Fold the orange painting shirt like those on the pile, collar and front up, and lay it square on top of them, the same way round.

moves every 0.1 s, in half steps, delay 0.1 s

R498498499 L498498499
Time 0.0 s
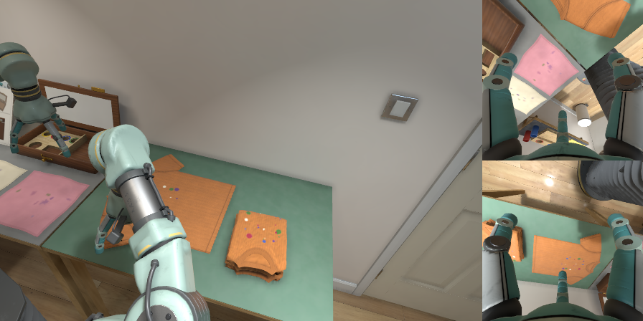C539 R455635344500600500413500550142t500418647i571541647m429541647e485599285 L369632417500600500587500450142t500582647i571459647m429459647e301590403

B502497502
B506489507
R501498498 L501498498 B512478515
B518467522
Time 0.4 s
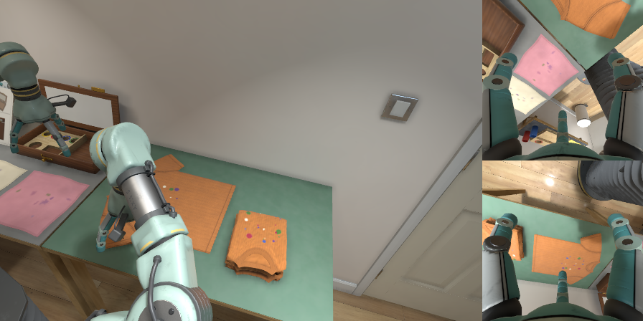C539 R457634347500600500412501548142t500418647i571541647m429541647e490599288 L369632417501600500588499452142t500582647i571459647m429459647e304590402

B523458528
B527451532
B531447535
B532444537
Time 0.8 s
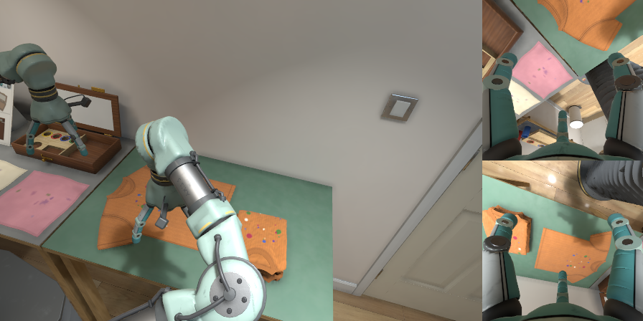C539 R476635356500600500408500540142t500418647i571541647m429541647e512599301 L382632419500600500592500460142t500582647i571459647m429459647e317590397

B532444538
B531447536
B528451533
B524457528
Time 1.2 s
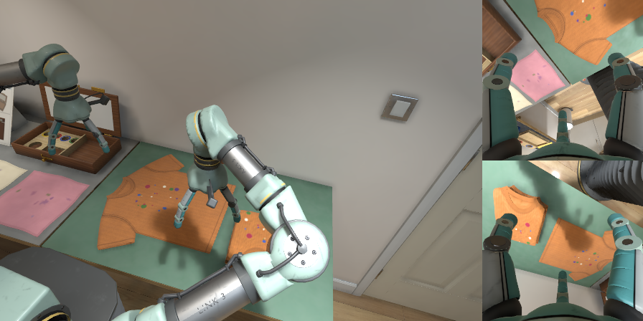C539 R492635369500600500405500531142t500418647i571541647m429541647e531599315 L393632422500600500595500469142t500582647i571459647m429459647e328590394

B519465523
B514476517
B507487510
hold
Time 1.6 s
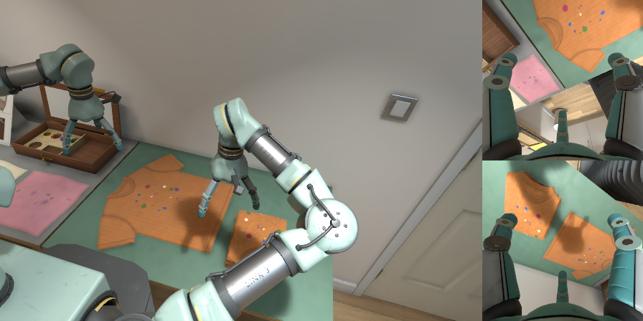C539 R502635378499600500403500525142t500418647i571541647m429541647e546599330 L400632424500600500597500476142t500582647i571459647m429459647e337590392

hold
hold
hold
hold
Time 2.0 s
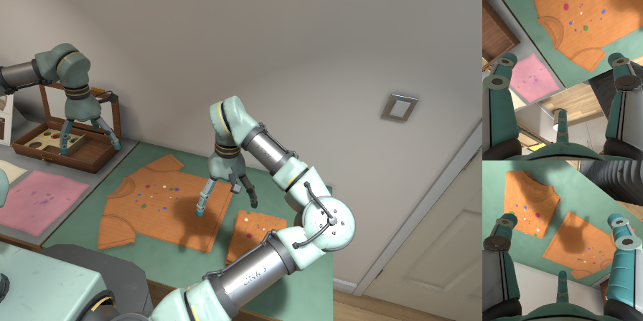C539 R501634377500600500403500524142t500418647i571541647m429541647e546599329 L398632424500600500597500476142t500582647i571459647m429459647e338590392

hold
hold
hold
hold
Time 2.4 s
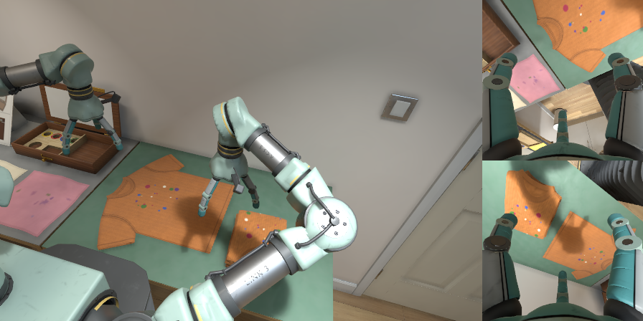C539 R501635378500600500403500524142t500418647i571541647m429541647e547599329 L399632424500600500597500475142t500582647i571459647m429459647e338590392

hold
hold
R497506501500492500500t500501500 L499506497500496500500t500499500i499500500m501500500
R496514502500484500500t500504501i494497502m506497502 L499514497500492500500t500495501i494503502m506503502
R495522504500478500500t500503500i498499500m502499500 L498522496500488500500t500497500i497502500m503502500
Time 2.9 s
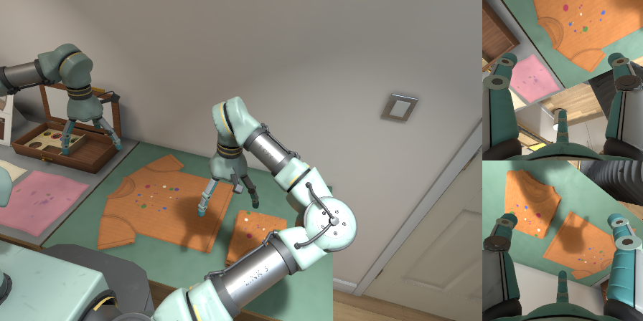C539 R501635378500600500403500524142t500418647i571541647m429541647e547599329 L399633424500600500597500476142t500582647i571459647m429459647e338590392

R494526506500472500500t500505502i493496503m507496503 L498526496500486500500t500495502i493504503m507504503
R493528507500470500500t500501499i500500499m500500499 L498530496500484500500t500499499i500500499m500500499
R493532507500466500500t500504501i494497502m506497502 L499534494500484500500t500496501i495503502m505503502
R493534510500464500500t500512502i484491503m516491503 L499536494500482500500t500488502i484509503m516509503
